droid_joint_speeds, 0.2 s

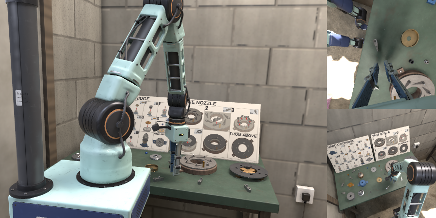R joints 39 26 18 126 -17 29 55, 384 -149 45, 1 0 -100, 89 46 1, 21. Torso joints 371. Base. Camera -580 -229 452, 98 14 -17, 14 -99 4

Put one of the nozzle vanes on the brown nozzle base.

[-0.22, -0.19, -0.02, 0.33, 0.04, -0.16, 0.26, 0.85, 0.000, 0.000, 0.000, 0.00]
